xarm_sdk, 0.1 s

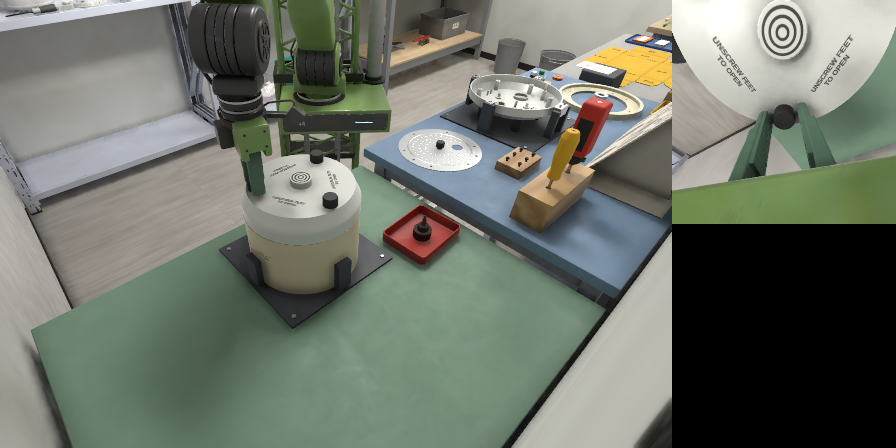R 775 -123 178, 0 0 -100, 92 38 0, 33. Base. Camera 1347 -14 585, -75 4 -66, 5 100 0
arm.set_servo_cartesian([774.5, -123.2, 177.7, -179.9, -0.3, 112.4])
arm.set_gripper_position(273)
base.move(0.0, 0.0, 0.0)

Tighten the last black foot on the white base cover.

arm.set_gripper_position(3)
base.move(0.1, -0.1, 0.0)
